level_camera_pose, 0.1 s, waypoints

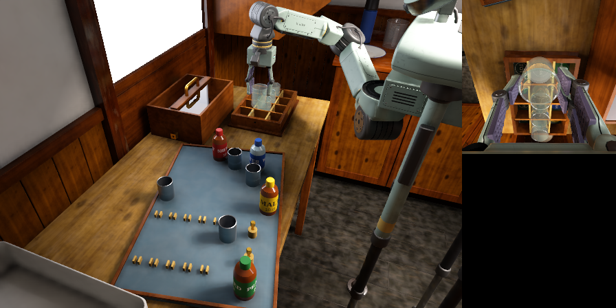R 97 499 1055, 0 100 -1, -93 0 36, 54. Base. Camera 665, 0 59 80, 100 1 0
R524625514500600499407500536054 B500500500

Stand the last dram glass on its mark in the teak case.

R525632520500600500407500536050
